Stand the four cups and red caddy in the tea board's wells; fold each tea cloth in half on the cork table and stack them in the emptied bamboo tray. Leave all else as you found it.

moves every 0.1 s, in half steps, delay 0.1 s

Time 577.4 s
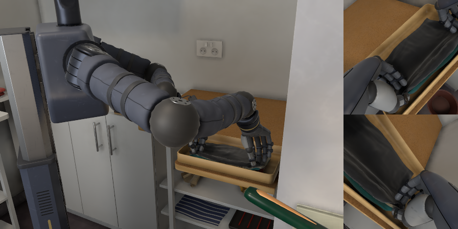C522 R559626469515596478542514590014t515533624i521562625m504561625r487562622l472563609e500559393 L517626491505596474426486434014t515468624i521439625m504439625r487438622l472436610e481582566

hold
R500492500 L500492500
R500482502 L500482502
R500470502502500500500 L502470502
R502462504 L502462506502500498500e516462503
R505456512504500498500 L503454514504500496500e519448511
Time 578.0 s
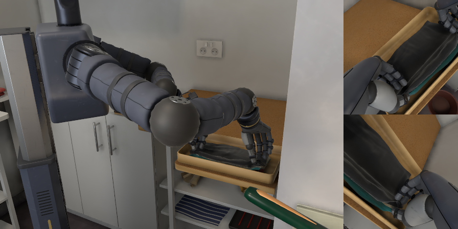C522 R560621470515597479542513590014t515533624i521562625m504561625r487562622l472563609e500558393 L517621492506596474426486434014t515468624i521439625m504439625r487438622l472436610e483578566

R509452520506500496500 L507452522504500496500e519440519
R513452529506500496500 L508454530504500496500e517436525
R516456535506500496500 L510458539506500494500e511448529
R516458537508500496500 L512458541506500492500e506448530
R516460537508500496500 L512460539504500494500e504446530
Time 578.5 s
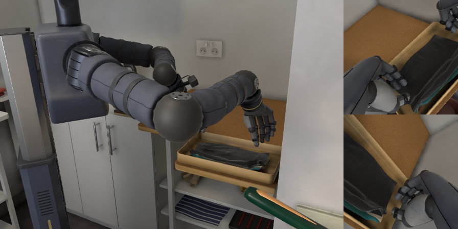C522 R563609477518597484542507591014t515533624i521562625m504561625r487562622l472563609e503557395 L520609500510597479426494433014t515468624i521439625m504439625r487438622l472436610e487563573

R514464533508500496500 L510464533504500494500e503456524
R513470527506500498500e515498515 L507470528504500496500
R509478518504500498500e511490511 L505476522504500496500
R505486512e506494504 L505484516
R504492506 L502494508
